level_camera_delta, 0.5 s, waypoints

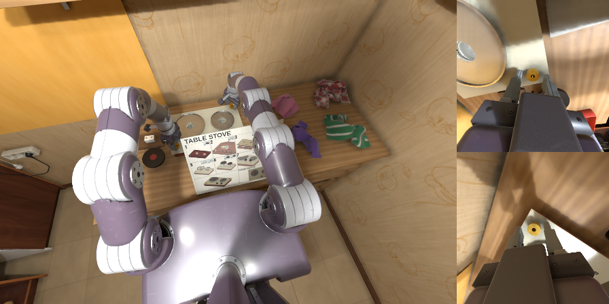R 20 750 706, -6 97 25, 80 20 -57, 44. L -260 745 444, 0 100 0, -21 0 -98, 44. Base. Camera 831, 0 88 47, 100 0 0

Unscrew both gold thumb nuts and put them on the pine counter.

R500506500501500500472 L500514499500500500500 B500500500
